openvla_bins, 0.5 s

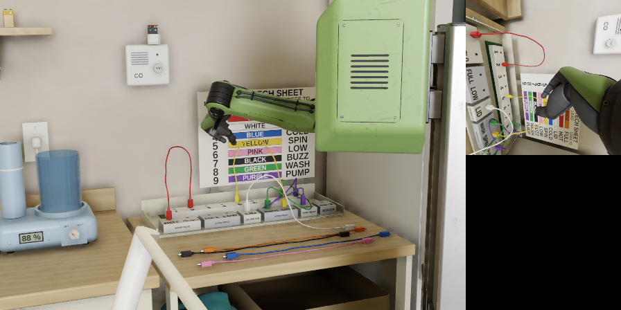R -15 -41 1757, 50 54 68, -73 -16 67, 12, tips 15 28 124, 15 66 126, 6 44 74, -10 40 66. Base. Camera 542, -1 -98 -19

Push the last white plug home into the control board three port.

158 146 130 125 153 126 33 128 128 128 128 128 128 128 128 128 128 128 128 128 128 128
